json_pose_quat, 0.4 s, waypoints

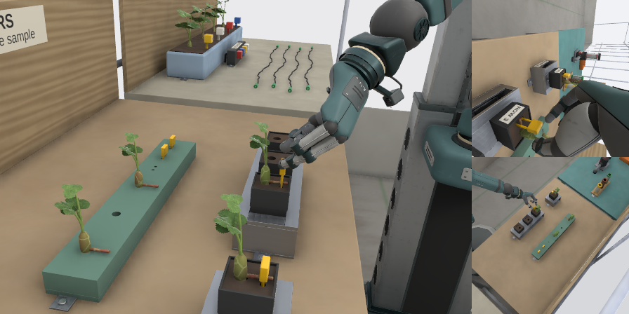R 488 -387 963, 1 -71 -70, 99 12 -11, 17, tips 15 25 124, 15 69 126, 6 44 74. Base. Camera 1035 -335 1199, -89 -21 -41, -25 97 5
{"arm": {"position": [0.488, -0.387, 0.963], "rotation": [0.252, 0.595, 0.705, -0.293], "gripper": 0.017, "thumb": [0.015, 0.025, 0.124], "index": [0.015, 0.069, 0.126], "middle": [0.006, 0.044, 0.074]}, "base": [0.000, 0.000, 0.000]}

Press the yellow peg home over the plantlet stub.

{"arm": {"position": [0.487, -0.386, 0.966], "rotation": [0.231, 0.651, 0.678, -0.251], "gripper": 0.006, "thumb": [0.015, 0.032, 0.124], "index": [0.016, 0.059, 0.126]}}
